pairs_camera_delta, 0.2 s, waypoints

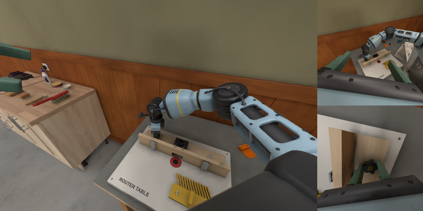R -15 173 688, -1 82 58, 1 -58 82, 37. L -262 -71 218, 74 2 67, 49 65 -57, 110. Base. Camera 593, 0 -82 -58

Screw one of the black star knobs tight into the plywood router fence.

R: position x=+4 y=+1 z=-1 rotation rx=-0.5 ry=+24.5 rz=+16.6 grip=-5 | L: position x=+1 y=+0 z=-1 | base forward=+0 left=+0 turn_left=+0.0
